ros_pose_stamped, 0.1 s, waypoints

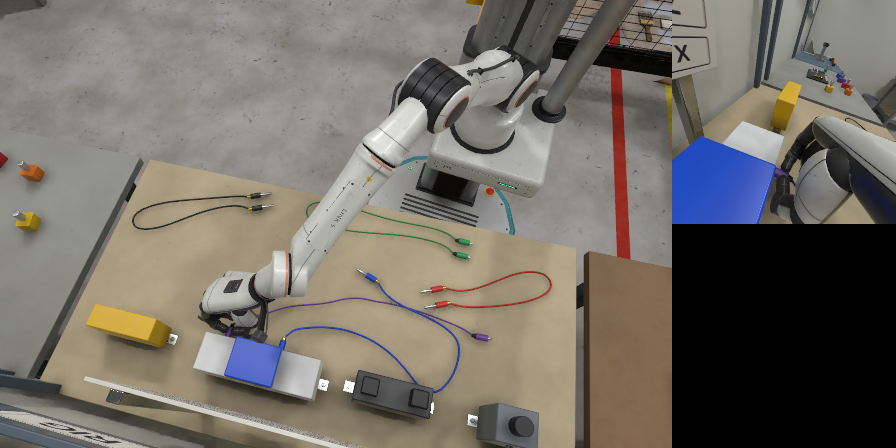R 775 -411 857, 32 2 -95, 7 -100 0, 0, tips 25 51 154, 26 79 157, 9 64 88, -15 61 79, -31 60 71. Base. Camera 876 -102 1875, -40 -16 -90, -35 94 -1
pose: {position: {x: 0.7746, y: -0.4113, z: 0.8570}, orientation: {x: -0.986, y: -0.036, z: -0.162, w: 0.003}}
gripper: {position: 0.0000}
thumb: {thumb_x: 0.0247, thumb_y: 0.0513, thumb_z: 0.1541}
index: {index_x: 0.0259, index_y: 0.0792, index_z: 0.1566}
middle: {middle_x: 0.0094, middle_y: 0.0643, middle_z: 0.0885}
ring: {ring_x: -0.0145, ring_y: 0.0612, ring_z: 0.0787}
little: {little_x: -0.0314, little_y: 0.0596, little_z: 0.0715}
base: {forward: 0.0000, left: 0.0000, turn_left: 0.000}

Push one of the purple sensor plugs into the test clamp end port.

pose: {position: {x: 0.7735, y: -0.4092, z: 0.8572}, orientation: {x: -0.986, y: -0.036, z: -0.162, w: 0.003}}
thumb: {thumb_x: 0.0247, thumb_y: 0.0493, thumb_z: 0.1541}
index: {index_x: 0.0259, index_y: 0.0799, index_z: 0.1565}
middle: {middle_x: 0.0094, middle_y: 0.0642, middle_z: 0.0886}
ring: {ring_x: -0.0142, ring_y: 0.0616, ring_z: 0.0787}
little: {little_x: -0.0306, little_y: 0.0596, little_z: 0.0717}
base: {forward: -0.0001, left: 0.0000, turn_left: 0.000}
